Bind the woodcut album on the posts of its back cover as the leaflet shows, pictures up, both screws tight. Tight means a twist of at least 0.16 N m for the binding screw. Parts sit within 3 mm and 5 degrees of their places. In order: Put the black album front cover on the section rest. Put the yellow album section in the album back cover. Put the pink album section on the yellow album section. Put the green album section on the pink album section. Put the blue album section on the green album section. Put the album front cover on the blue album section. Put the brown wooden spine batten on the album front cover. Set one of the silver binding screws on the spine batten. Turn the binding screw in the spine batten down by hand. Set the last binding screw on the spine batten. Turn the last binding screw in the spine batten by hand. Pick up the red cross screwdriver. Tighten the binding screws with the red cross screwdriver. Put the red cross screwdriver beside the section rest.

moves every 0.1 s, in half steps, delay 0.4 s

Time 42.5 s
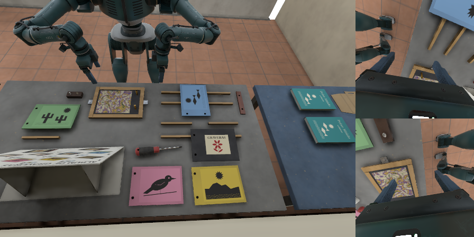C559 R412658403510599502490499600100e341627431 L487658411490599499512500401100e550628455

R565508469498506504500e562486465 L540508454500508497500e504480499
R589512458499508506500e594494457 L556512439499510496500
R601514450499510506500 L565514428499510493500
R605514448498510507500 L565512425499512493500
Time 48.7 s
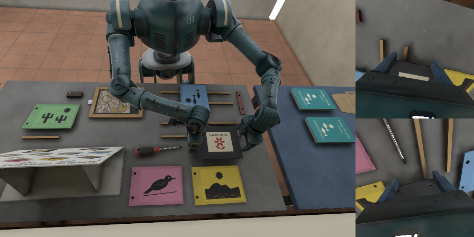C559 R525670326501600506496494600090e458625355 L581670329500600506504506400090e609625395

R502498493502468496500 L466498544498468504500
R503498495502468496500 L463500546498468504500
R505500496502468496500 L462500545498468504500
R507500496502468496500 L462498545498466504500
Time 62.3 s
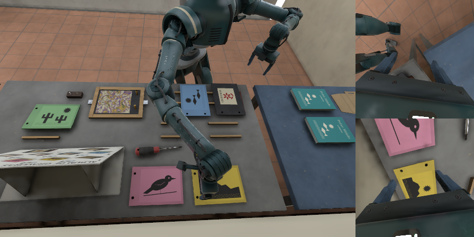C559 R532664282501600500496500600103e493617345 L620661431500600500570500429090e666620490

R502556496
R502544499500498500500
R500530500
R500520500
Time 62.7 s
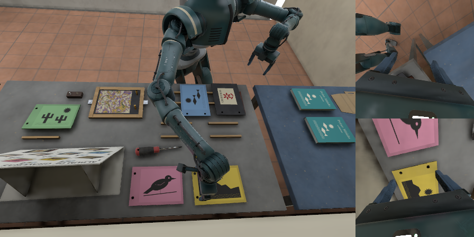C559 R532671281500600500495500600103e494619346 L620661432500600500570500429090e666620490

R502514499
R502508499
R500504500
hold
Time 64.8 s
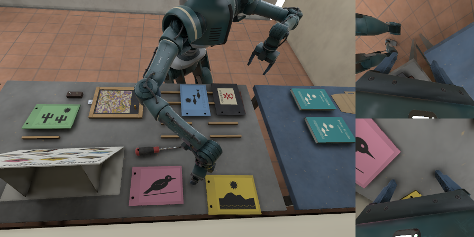C559 R533681296500600500542500591103e481624350 L620661432500600500570500429090e666620490

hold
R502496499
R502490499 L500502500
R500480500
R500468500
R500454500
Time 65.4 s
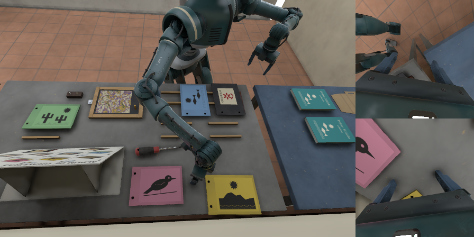C559 R533681295501600500543500590103e481624350 L620661432500600500570500429090e666620490

R502444499500496500500
R506444495496486501500
R516454492493470501477
R528472487487450503500
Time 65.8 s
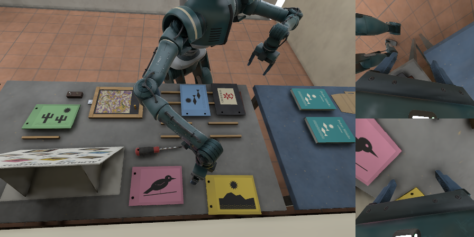C559 R533677295501600499543500590103e481623350 L620661432500600500570500429090e666620490

R539486481484432506500
R542496478481422508500
R543498477479420509500
R543498477477420513500
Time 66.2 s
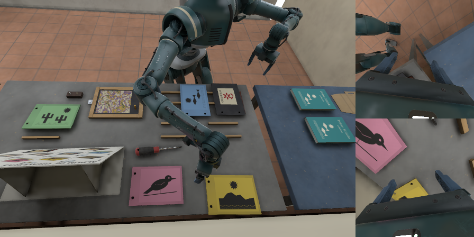C559 R535666294501600497532503595100e482620349 L620661432500600500570500429090e666620490

R546498477478420518500e523494494
R546498477478420521500
R546496477478420523500
R545498479478422526500
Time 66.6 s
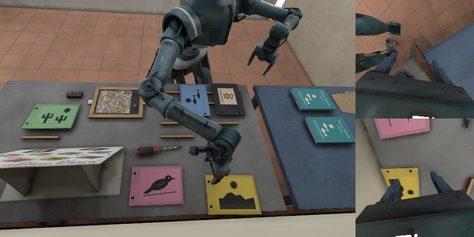C559 R543664290501599483478517596080e486620347 L620661432500600500570500429090e666620490

R545498479479424528500
R542498478480428532500
R539496481481434531500
R530498486485450523500
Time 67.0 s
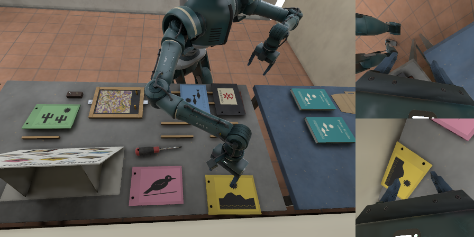C559 R553663285501595468425522563080e492619346 L620661432500600500570500429090e666620490

R518498490490468516500
R509500495495486509500
R503498497497496503500
R500500500
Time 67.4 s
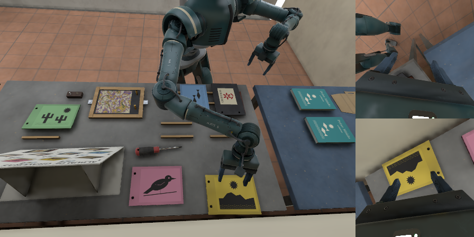C559 R562663280501589454401507512080e498619345 L620661432500600500570500429090e666620490

hold
hold
hold
R499512496
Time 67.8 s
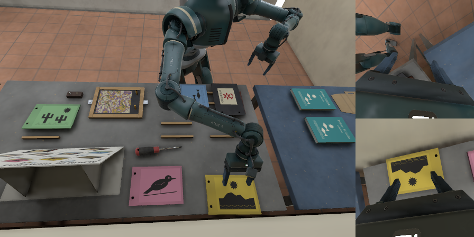C559 R565663279501587450400499497080e500619345 L620661432500600500570500429090e666620490

R498526491
R501544486
R500556482
R500554484
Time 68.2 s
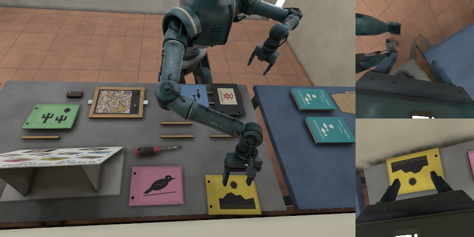C559 R565663279501586450400500497080e500619345 L620661432500600500570500429090e666620490

R498544488
R501530494
R502522499502500499500
R500514500e500496500
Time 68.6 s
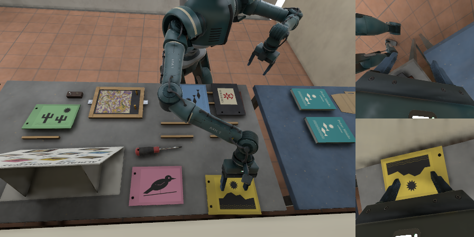C559 R565671276501587450400500497080e502622345 L620661432500600500570500429090e666620490

R500508500
hold
hold
hold
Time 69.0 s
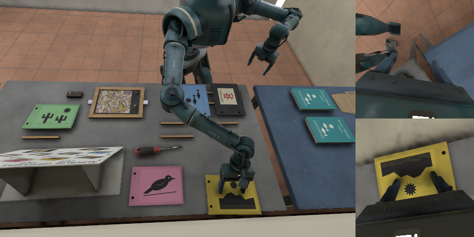C559 R565679275501587450400500497080e503625345 L620661432500600500570500429090e666620490

R498508501
R495508507
R491508515
R483508527
R478508536
R475508542
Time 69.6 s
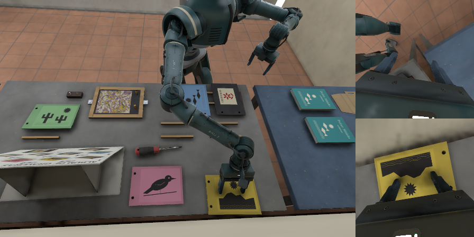C559 R565679275502587450400500498080e503624345 L620661432500600500570500429090e666620490

R474508544
R474508544
R474508544
R473508546
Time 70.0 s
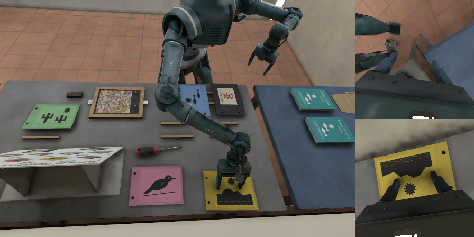C559 R562679279502586450400500497080e498624346 L620661432500600500570500429090e666620490

R473508546
R474508544
R476508540
R481508531
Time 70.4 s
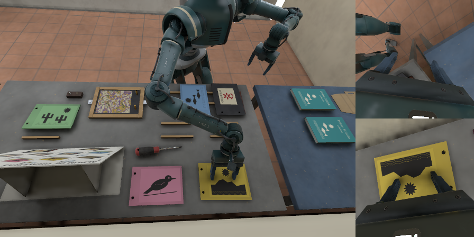C559 R558679288502586449400500497080e489623347 L620661432500600500570500429090e666620490

R487508521
R492508512
R495508507
hold
